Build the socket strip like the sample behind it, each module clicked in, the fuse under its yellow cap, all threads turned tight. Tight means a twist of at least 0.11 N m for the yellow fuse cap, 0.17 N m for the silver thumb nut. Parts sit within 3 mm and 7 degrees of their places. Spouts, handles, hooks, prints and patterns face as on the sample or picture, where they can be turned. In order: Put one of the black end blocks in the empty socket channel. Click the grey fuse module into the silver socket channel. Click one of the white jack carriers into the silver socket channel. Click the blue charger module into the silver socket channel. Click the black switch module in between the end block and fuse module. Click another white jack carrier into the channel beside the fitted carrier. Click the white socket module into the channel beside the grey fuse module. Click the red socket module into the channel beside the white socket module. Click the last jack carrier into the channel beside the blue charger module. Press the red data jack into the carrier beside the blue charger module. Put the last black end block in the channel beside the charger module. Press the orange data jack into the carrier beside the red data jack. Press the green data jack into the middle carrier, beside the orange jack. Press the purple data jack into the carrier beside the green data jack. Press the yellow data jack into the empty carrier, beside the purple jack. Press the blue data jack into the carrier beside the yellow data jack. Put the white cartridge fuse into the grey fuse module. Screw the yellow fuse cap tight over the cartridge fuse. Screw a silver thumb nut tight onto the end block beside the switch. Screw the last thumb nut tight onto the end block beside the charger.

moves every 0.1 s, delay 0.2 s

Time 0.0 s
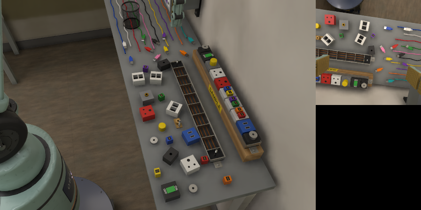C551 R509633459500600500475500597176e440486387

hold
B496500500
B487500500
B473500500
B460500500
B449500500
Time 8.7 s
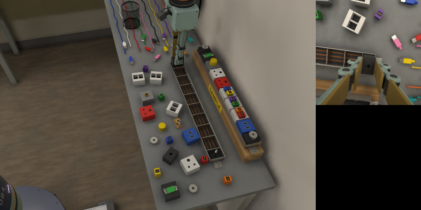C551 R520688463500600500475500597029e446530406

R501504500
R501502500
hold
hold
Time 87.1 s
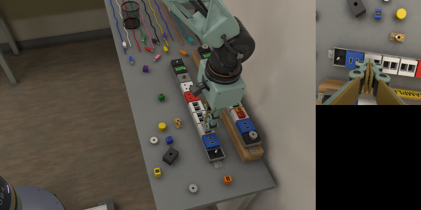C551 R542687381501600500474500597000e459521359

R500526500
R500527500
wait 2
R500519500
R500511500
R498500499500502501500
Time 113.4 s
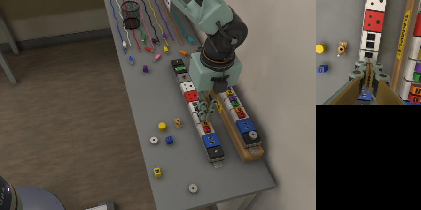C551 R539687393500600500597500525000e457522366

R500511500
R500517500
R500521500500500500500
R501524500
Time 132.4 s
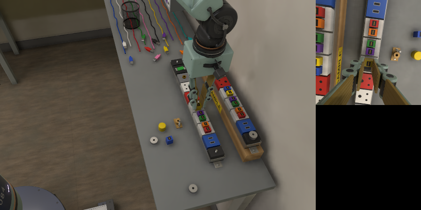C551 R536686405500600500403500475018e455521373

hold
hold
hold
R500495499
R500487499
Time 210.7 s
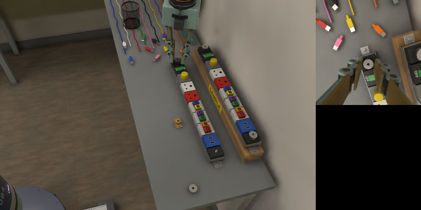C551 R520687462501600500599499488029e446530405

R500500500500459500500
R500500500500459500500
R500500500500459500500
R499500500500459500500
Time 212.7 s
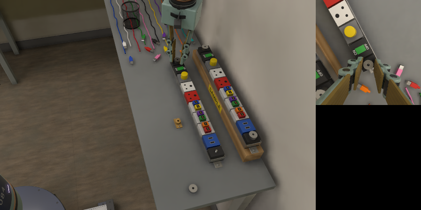C551 R521687463500600500407500536029e446531406

R500500500499459500500
R500500499500459500500
R500500500500460500500
R501500500500460500500
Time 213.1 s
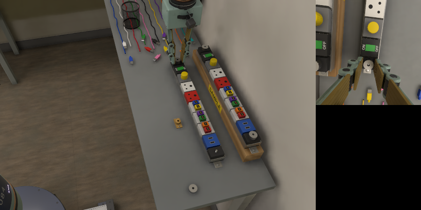C551 R521687463501600500405501470029e446530406

R500500501500459500500
R500500500500458500500
R500500499500459500500
R500500500499461500500
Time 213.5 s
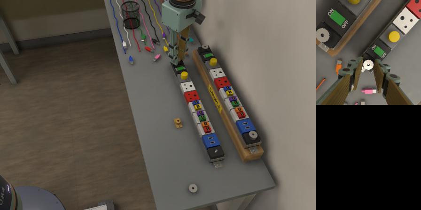C551 R521687463500600500437501422029e446530406

R500500500499468500500
R500500500500477500500
R500500499500488500500
hold
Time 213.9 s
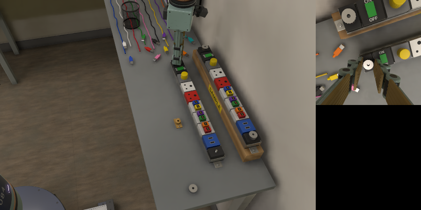C551 R521687463500600500484500401029e446531406

hold
R500500500500500500489
hold
hold
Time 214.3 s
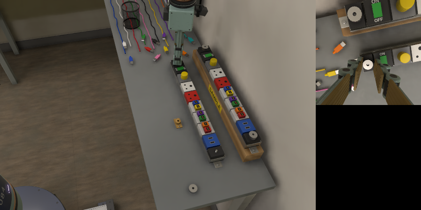C551 R521687462500600500490500400029e446531406

hold
hold
hold
R500500499500500500490
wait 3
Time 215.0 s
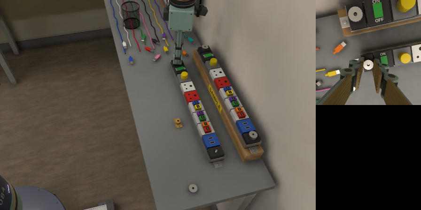C551 R521687463500600500491500400023e446531406

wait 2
R500500499500508500500
R500501499500517500500
R500501499500528500500
R500501499500537500500
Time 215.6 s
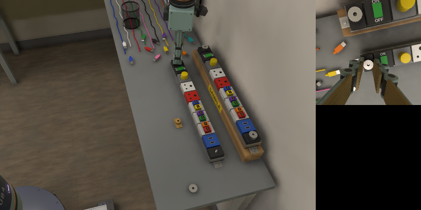C551 R521687463500600500487500401023e446531406

R500501499500541500500
R500501499500542500500
R500501500500542500500
R500501500500542500500
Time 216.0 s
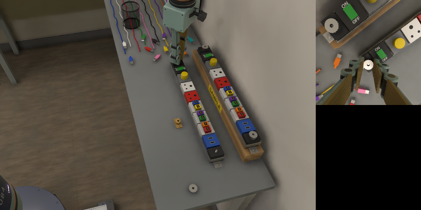C551 R521687463500600500450500414023e446531406

R500501500501542500500
R500501499501541500500
R500501499500541500500
R500501500500541500500
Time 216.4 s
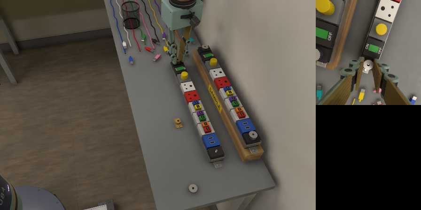C551 R521687463500600500407500464023e446531406

R500501500500541500500
R500501500500541500500
R500501500500541499500
R500501500500541499500
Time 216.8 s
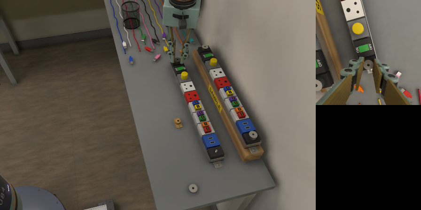C551 R521687463500600500402500522023e446531406

R500501500500541500500
R500501500500541500500
R500501499500541499500
R500501500500541499500
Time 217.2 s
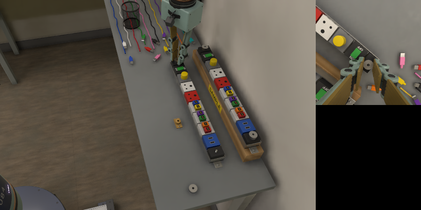C551 R521687463500600500432500573023e446531406

R500501500500541500500
R500501500500541500500
R500500499500541500500
R500500499500541500500
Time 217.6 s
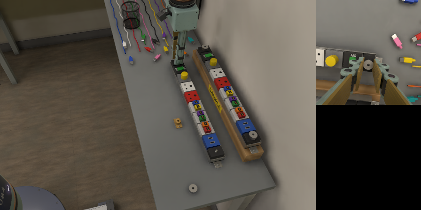C551 R520687463500600500484500599023e446531406

R500500499500541500500
R500500499501541500500
R500500499501541500500
R500500499500541500500
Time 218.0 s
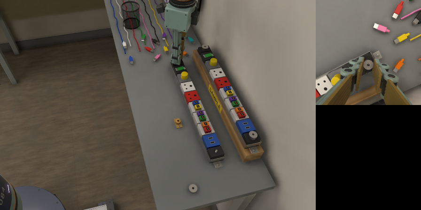C551 R520687463500600500542500591023e446531406

R500500499500541500500
R500500499501541499500
R500500499501541499500
R500500499500541500500
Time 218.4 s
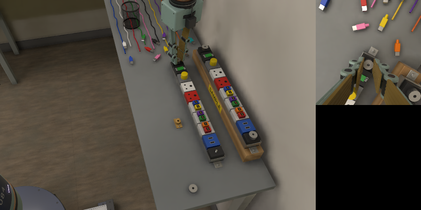C551 R521687463500600500586500552023e446531406

R500500499500541500500
R500500499500541499500
R500500499500541500500
R500500499500540500500
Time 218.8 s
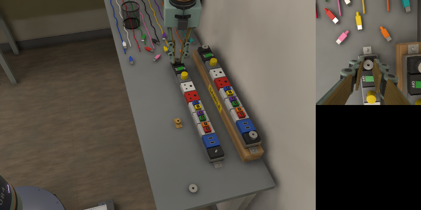C551 R521688463500600500600500495023e446531406

R500500499500533499500
R500500499500522500510
R500500499500504500506
R500499499500488499500
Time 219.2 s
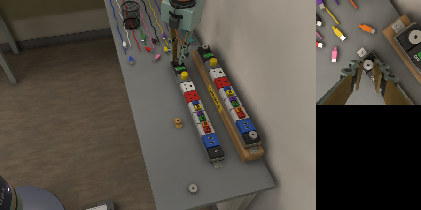C551 R521688463500600500583500444023e446531406

R500499500500473499500
R500499500500464500500
R500500500500459500500
R500500500500459500500
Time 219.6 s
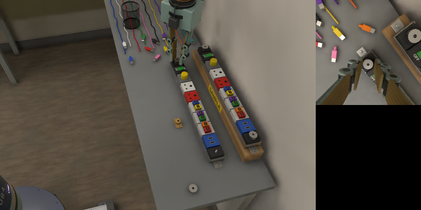C551 R521687462501600500588500453029e446530406

R500500500500460500500
R500501500499460500500
R500500500500460500500
R500500501500459500500
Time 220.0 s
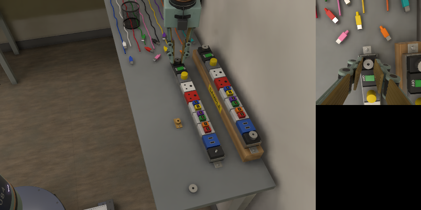C551 R521687463500600500600500509029e446530406

R500500500500459500500
R499500500500460500500
R500500500500460500500
R500499500500460500500
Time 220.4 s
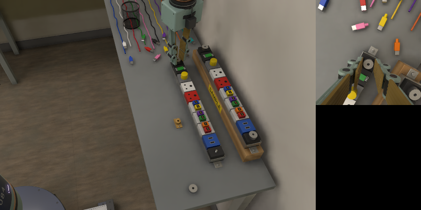C551 R521687463500600500578500563029e446531406

R500500500499460500500
R500500500500460500500
R500501500500459500500
R500500499500460500500
